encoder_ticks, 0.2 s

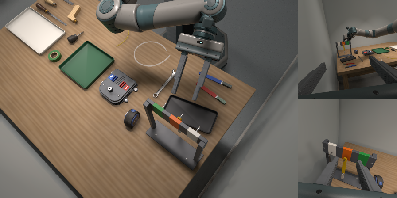R joints 43 69 -37 119 -164 108 85, 583 -642 1106, 41 -77 -48, -89 -45 -2, 54. L joints 31 25 -1 120 -75 82 -29, 517 102 1178, 5 -99 -13, -100 -6 3, 128. Torso joints 750. Camera 798 -857 1711, -40 18 -90, 62 78 -12
2533,2831,1632,3398,184,3281,3018,54,2398,2331,2042,3408,1197,2981,1713,128,750

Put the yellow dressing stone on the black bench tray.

2618,2756,1507,3297,186,3350,3101,54,2397,2331,2043,3408,1198,2981,1713,128,750
